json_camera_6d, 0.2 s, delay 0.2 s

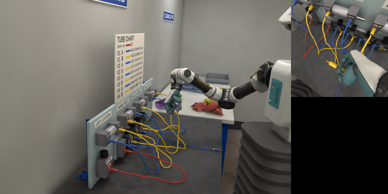R 171 92 1407, 40 86 -32, -85 48 22, 0, tips 17 38 106, 19 52 107, 7 45 62, -10 43 56, -22 42 51. Base. Camera 1510, 3 -96 -26
{"arm": {"position": [0.171, 0.092, 1.407], "rotation": [-0.346, -0.181, -0.921, -0.847, 0.483, 0.223], "gripper": 0.000, "thumb": [0.017, 0.038, 0.106], "index": [0.019, 0.052, 0.107], "middle": [0.007, 0.045, 0.062], "ring": [-0.010, 0.043, 0.056], "little": [-0.022, 0.042, 0.051]}, "base": [0.000, 0.000, 0.000]}

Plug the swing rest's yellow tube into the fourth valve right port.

{"arm": {"position": [0.171, 0.092, 1.407], "rotation": [-0.346, -0.181, -0.921, -0.847, 0.483, 0.223], "gripper": 0.000, "thumb": [0.021, 0.062, 0.089], "index": [0.025, 0.031, 0.090], "middle": [0.007, 0.045, 0.063], "ring": [-0.011, 0.043, 0.056], "little": [-0.021, 0.041, 0.052]}, "base": [-0.002, -0.042, 0.012]}
